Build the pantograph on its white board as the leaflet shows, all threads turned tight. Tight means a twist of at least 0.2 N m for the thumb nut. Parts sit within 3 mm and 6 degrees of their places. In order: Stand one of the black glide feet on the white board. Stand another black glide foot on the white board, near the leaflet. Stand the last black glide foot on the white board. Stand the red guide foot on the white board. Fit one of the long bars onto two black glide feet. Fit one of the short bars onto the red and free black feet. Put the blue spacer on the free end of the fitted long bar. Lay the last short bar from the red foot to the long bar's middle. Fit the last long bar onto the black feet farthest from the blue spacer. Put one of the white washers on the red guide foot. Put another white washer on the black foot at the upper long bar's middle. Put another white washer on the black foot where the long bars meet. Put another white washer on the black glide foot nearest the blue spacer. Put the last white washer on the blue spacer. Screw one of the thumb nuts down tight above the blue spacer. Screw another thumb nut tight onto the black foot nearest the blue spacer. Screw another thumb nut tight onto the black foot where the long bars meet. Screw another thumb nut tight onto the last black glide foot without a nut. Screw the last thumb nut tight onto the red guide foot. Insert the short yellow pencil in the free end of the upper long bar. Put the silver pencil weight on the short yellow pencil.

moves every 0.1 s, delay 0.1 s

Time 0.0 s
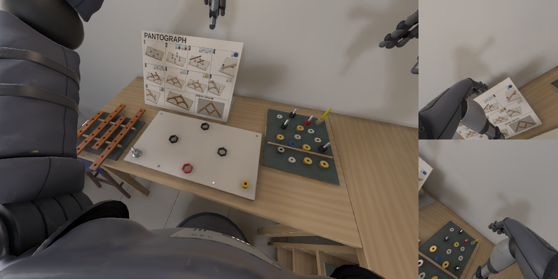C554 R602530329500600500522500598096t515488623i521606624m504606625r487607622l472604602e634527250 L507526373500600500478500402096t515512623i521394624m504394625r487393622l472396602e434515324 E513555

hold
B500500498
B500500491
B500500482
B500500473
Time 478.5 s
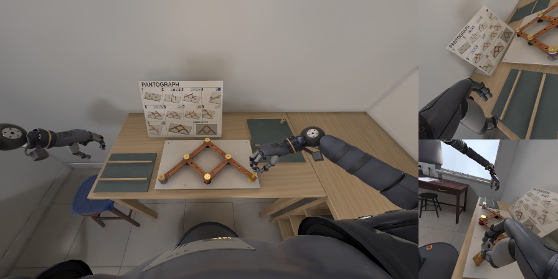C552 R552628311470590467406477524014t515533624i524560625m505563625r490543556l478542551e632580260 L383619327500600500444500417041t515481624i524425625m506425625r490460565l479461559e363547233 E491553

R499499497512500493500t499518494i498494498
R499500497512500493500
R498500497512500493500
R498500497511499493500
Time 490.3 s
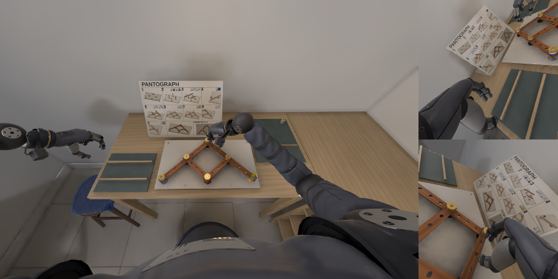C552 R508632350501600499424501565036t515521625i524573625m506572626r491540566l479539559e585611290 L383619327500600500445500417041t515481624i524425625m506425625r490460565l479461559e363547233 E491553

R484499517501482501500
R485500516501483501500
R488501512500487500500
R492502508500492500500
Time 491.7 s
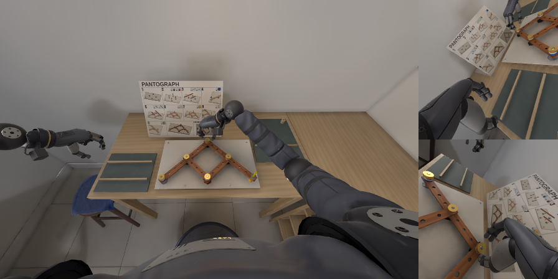C552 R499633358500600500408500540036t515521625i524573625m506572626r491540566l479539559e578607299 L383619327500600500445500417041t515481624i524425625m506425625r490460565l479461559e363547233 E491553

R501509500
R500512500
R500512500
R500509500
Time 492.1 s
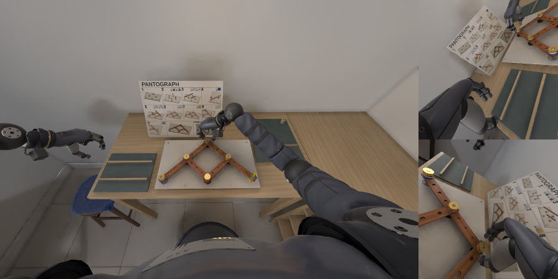C552 R500638358500600500408500540036t515521625i524573625m506572626r491540566l479539559e578608298 L383619327500600500444500417041t515481624i524425625m506425625r490460565l479461559e363547233 E491553

R500506500
hold
hold
Rt500505500i500496500m500495499
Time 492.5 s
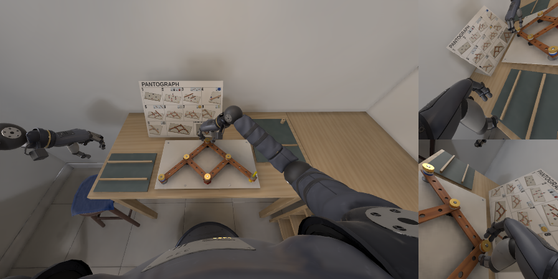C552 R500640358500600500408500540036t515521625i524573625m506572626r491540566l479539559e578608297 L383619327500600500444500417041t515481624i524425625m506425625r490460565l479461559e363547233 E491553

Rt500506500i500495500m500494499
Rt500506500i500495500m500494500
Rt500505500i500495500m500495500
Rt500505500i500495500m500495500
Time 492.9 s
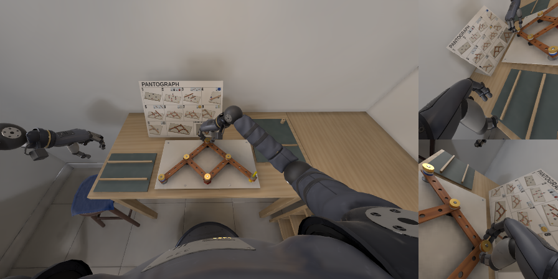C552 R500640358500600500408500540025t515527625i524568625m506566625r491540566l479539559e578608297 L383619327500600500444500417041t515481624i524425625m506425625r490460565l479461559e363547233 E491553

Rt500504500i500495500m500497500
Rt500501500i500499500m500499500
Rt501512496i499494498m500494497r500501499l500500499
Rt502525491i498489496m500488494r500500497l500500497
Rt503533486i498484494m499483492
R500500499500502501500r500500497
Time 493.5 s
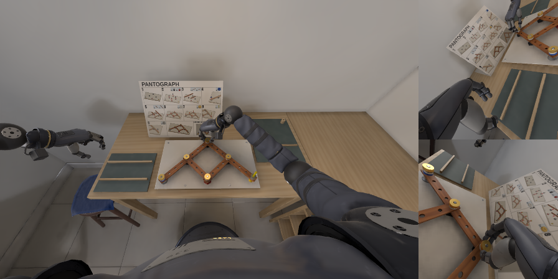C552 R500640358500600500408500540018t515530624i524564625m507564625r491540564l479539557e578608297 L383619327500600500445500417041t515481624i524425625m506425625r490460565l479461559e363547233 E491553

R500500499500512501500t504532486i498484494r500500497l501501498
R500500499500523500500l501501498
R499499499500528499500t507531487r500500497l501501498
R500500500500529499500m500482492r499500497l500500498
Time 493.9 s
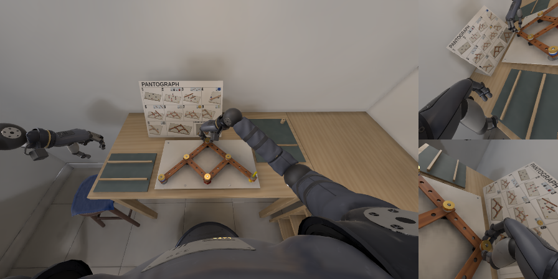C552 R499640358500600500420500560017t512531624i525562625m506565625r491540561l479540555e577612293 L383619327500600500445500417041t515481624i524425625m506425625r490460565l479461559e363547233 E491553

R501500501501530500500t506528489i497488496m500483493l500500498
R501500501501530500500t507529488m499481492r500501498l500500498 L501500500
R502500501500530500500t509531487i497489496m498479491r500501498l500501498
R502500502500528499500t509524491i498492497m498483493r500501499
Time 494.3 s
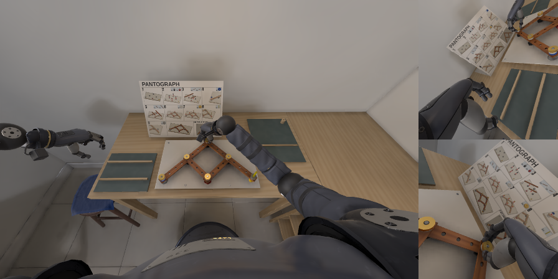C552 R499640358499600500454499589016t509532623i524559624m507566626r490540558l479541552e570617288 L383619327500600500444500417041t515481624i524425625m506425625r490460565l479461559e364547234 E491553

R502500502500518499500t505508498i499498499m500494498r500499500l500500501
Rt503499500i500501500m500501500r500499501
Rt504497501i500503500m500502500
Rt504496500i500504500m500503499
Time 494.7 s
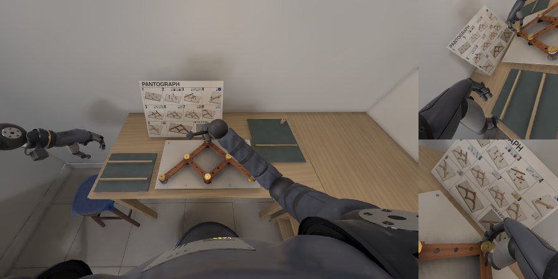C552 R499640358500600501473499596018t507530623i525561624m508568626r490540558l478541553e566618287 L383619327500600500444500417041t515481624i524425625m506425625r490460565l479461559e364547234 E491553

Rt502496500i499503500m500504500
Rt503495500i499505500m500502499r500500503l501499502
Rt503496501i499506501m499500500r500500504l501498503 L499500499
Rt504498501r500499503l501498503
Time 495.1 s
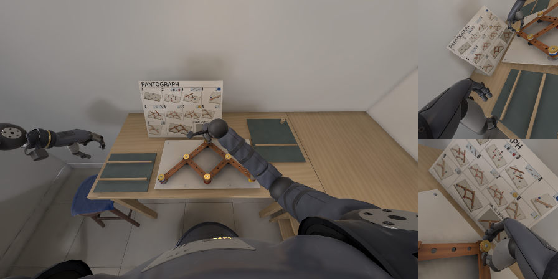C552 R499640358500600500474500596028t511525624i524567625m508570625r490540560l479540554e566618287 L383619327500600500444500417041t515481624i524425625m506425625r490460565l479461559e363547233 E491553

Ri500502501r499501504l500499503
Rr500501504
Ri500499500l500500502
Rr500500502l500500502
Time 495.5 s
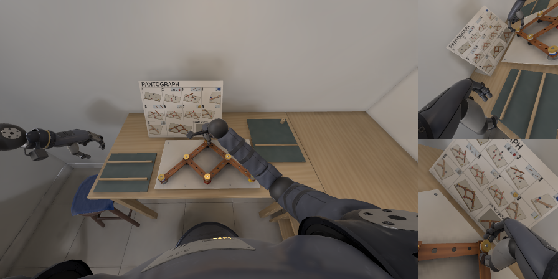C552 R499640358500600500474500596031t515524624i524570626m507570626r490540565l479539558e566618287 L383619327500600500445500417041t515481624i524425625m506425625r490460565l479461559e363547233 E491553

R500498499
R500492499
R501484500t500496500i500504500m500504500
R505472499t500488500i500512500m500512500
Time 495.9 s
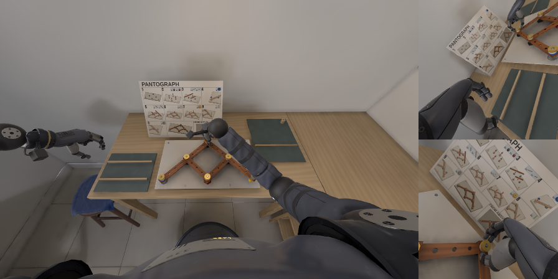C552 R499637358500600501474500596030t515524624i524569625m507570626r490540566l479539559e565618288 L383619327500600500445500417041t515481624i524425625m506425625r490460565l479461559e363547233 E491553

R512462498t500480500i500520500m500520500
R526463496500499500500i500517500
R539470493499497500500
R547479491499497500500
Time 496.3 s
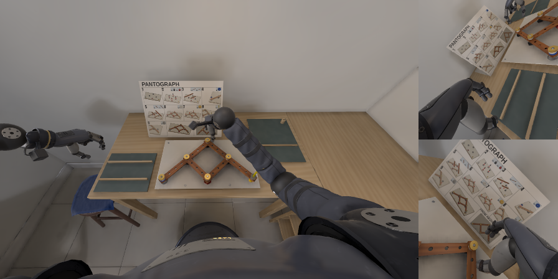C552 R508622356500600501472499596068t514506625i524589626m507589626r490540566l479539559e572615291 L383619327501600500444500417041t515481624i524425625m506425625r490460565l479461559e364547233 E491553

R551486491500497500500
R552489491500497500500
R552489491500497500500 L500500500
R551489490499497500500
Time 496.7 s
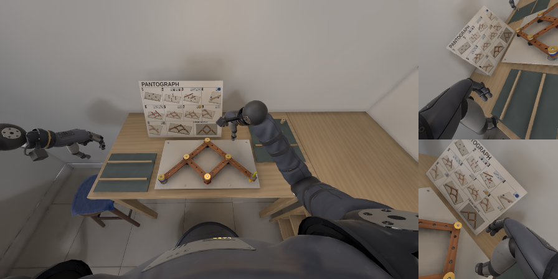C552 R530616353499600501468499595072t514503624i524590626m507590626r490540566l479539559e590613284 L383619327500600500444500417041t515481624i524425625m506425625r490460565l479461559e363547233 E491553

R551490490499497500500
R552490491500497499500
R552489491500497499500
R551490490500497500500
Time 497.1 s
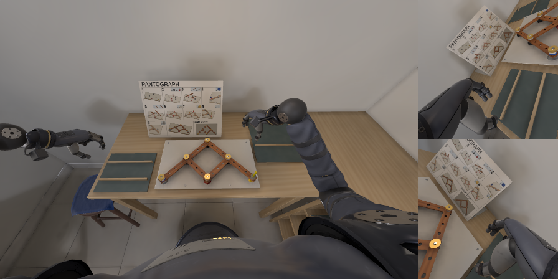C552 R553611348500600501463499593072t514503624i524590626m507590626r490540566l479539559e607607274 L383619327500600500444500417041t515481624i524425625m506425625r490460565l479461559e363547233 E491553

R548491491500498500500
R538495493499498500500
R526499496
R514502498 L500500501
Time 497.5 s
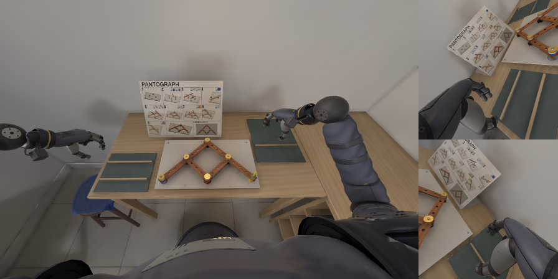C552 R572608345499600500460500592072t514503624i524590626m507590626r490540566l479539559e616603264 L383619327500600500444500417041t515481624i524425625m506425625r490460565l479461559e363547233 E491553

R505503500
R501503500
hold
R500501500
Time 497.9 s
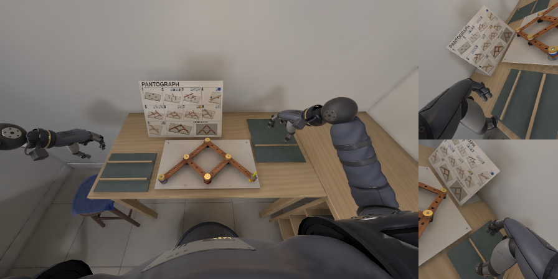C552 R574609344500600500460500592072t514503624i524590626m507590626r490540566l479539559e616603263 L383619327500600500445500417041t515481624i524425625m506425625r490460565l479461559e363547233 E491553

hold
hold
hold
hold
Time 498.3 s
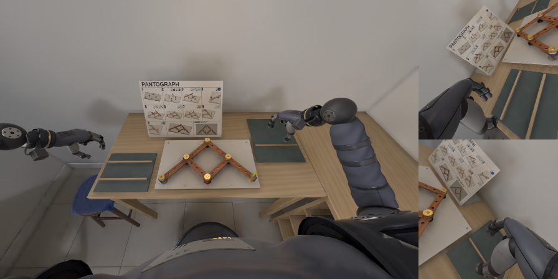C552 R574609345500600500460500592072t514503624i524590626m507590626r490540566l479539559e616603263 L383619327500600500444500417041t515481624i524425625m506425625r490460565l479461559e363547233 E491553

hold
hold
hold
hold
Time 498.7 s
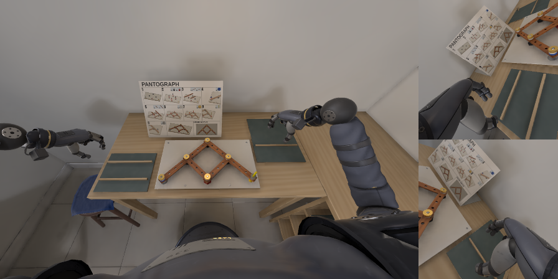C552 R574609345500600500460500592072t514503624i524590626m507590626r490540566l479539559e616603263 L383619327500600500444500417041t515481624i524425625m506425625r490460565l479461559e363547233 E491553

done
